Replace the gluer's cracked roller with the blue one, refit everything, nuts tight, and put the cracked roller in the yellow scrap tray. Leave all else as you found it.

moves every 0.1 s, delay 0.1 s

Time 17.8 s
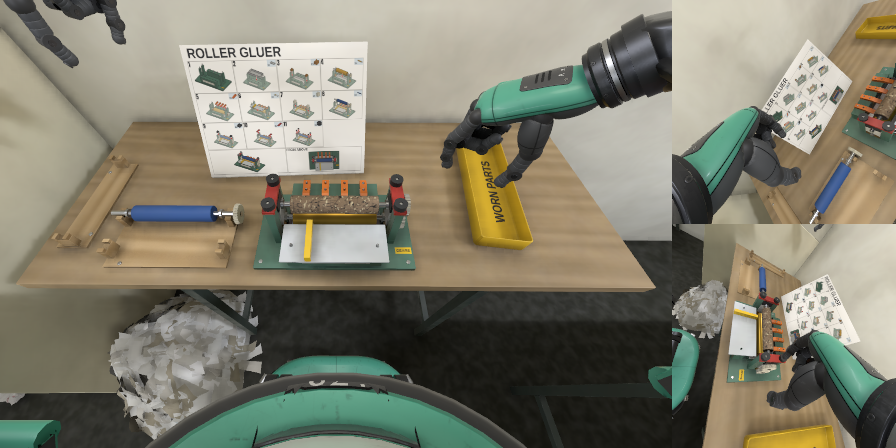C557 R546564315500600500412500547035t515511625i516580625m506544574r490540566l478539559e623547250 L421539343499600500452500412034t515489625i515424626m506457574r490460566l479460560e377533259 E500550

R492509503500501500500t500509500i500495500 L486550501500518500500t500491500
R493510504t500499500 L492534500500519500500t500498500i500507499m500500499r500500499l500500499
R494510504t500506499i500491499m501500498r500500499l501500499 L500517498500519500500i500501500m500499500r500500499
R494510503t500502500i499498500m501500500r500500501l501500500 L512511494500519500500t500499500i500501500m500499500r500501500l500501500
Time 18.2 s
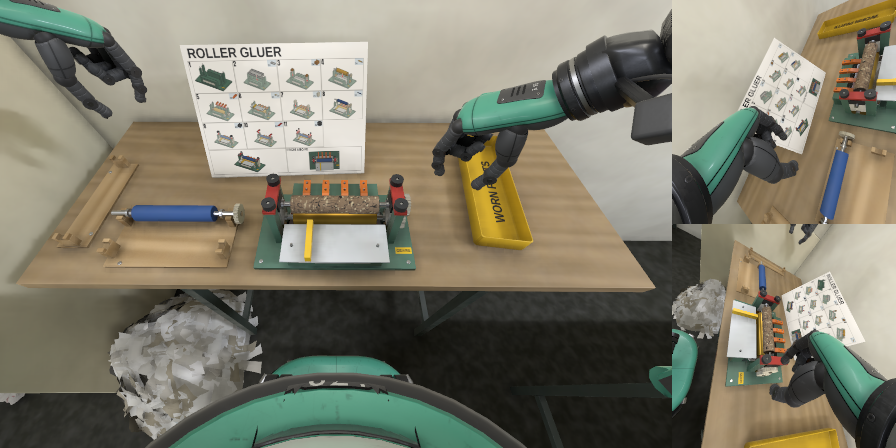C557 R543569316500600500412500548025t515518625i516573625m506544574r490540566l478539559e622550253 L417557343500600500430500429023t515481625i515429625m506457574r490460566l479460559e375536252 E500550

R494509503500501500500t500508499i500494499m500500499r500500499 L521513491500519500500t501490498i501508498m500500499r500500499l500500499
R493509503t500501500i500503500m500500501r500500501 L526515490500519500500t500497500i500499500m500501500r500500501l500500501
R493509503t500499500i500503500 L526516490500519500500
R493509503501501500500m500500501 L526516490499519500500i499495501m500500501r500500501
